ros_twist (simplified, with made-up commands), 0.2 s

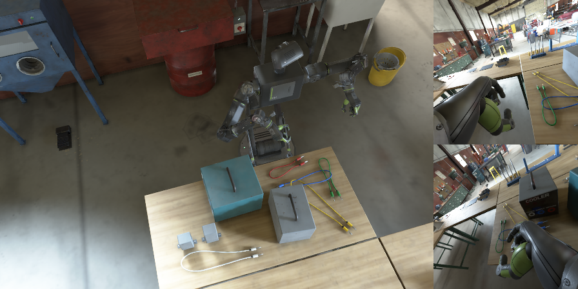R 411 -60 305, 1 90 -43, 95 -14 -28, 18, tips 17 23 106, 17 69 108, 6 44 74, -10 40 66, -22 39 60. L 400 301 335, 34 -24 -91, -91 -33 -26, 15, tips 17 -26 107, 17 -68 108, 6 -43 75, -10 -40 66, -21 -39 60. Base. Camera 1371 -651 2040, -50 8 -86, 25 97 -6

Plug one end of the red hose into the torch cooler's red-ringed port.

right_twist: {linear: {x: 0.027, y: 0.046, z: -0.187}, angular: {x: -0.57, y: -0.10, z: 0.35}}
right_gripper: {position: 0.014}
right_thumb: {thumb_x: 0.004, thumb_y: 0.022, thumb_z: -0.003}
right_index: {index_x: 0.007, index_y: -0.026, index_z: -0.010}
right_middle: {middle_x: 0.000, middle_y: 0.001, middle_z: -0.008}
right_ring: {ring_x: -0.001, ring_y: 0.003, ring_z: -0.005}
right_little: {little_x: 0.002, little_y: 0.000, little_z: -0.005}
left_twist: {linear: {x: 0.000, y: 0.000, z: 0.000}, angular: {x: 0.00, y: 0.00, z: 0.00}}
left_gripper: {position: 0.015}
left_thumb: {thumb_x: 0.000, thumb_y: 0.000, thumb_z: 0.000}
left_index: {index_x: 0.000, index_y: 0.000, index_z: 0.000}
left_middle: {middle_x: 0.000, middle_y: 0.000, middle_z: 0.000}
left_ring: {ring_x: 0.000, ring_y: 0.000, ring_z: 0.000}
left_little: {little_x: 0.000, little_y: 0.000, little_z: 0.000}
cmd_vel: {linear: {x: 0.000, y: 0.000}, angular: {z: 0.00}}
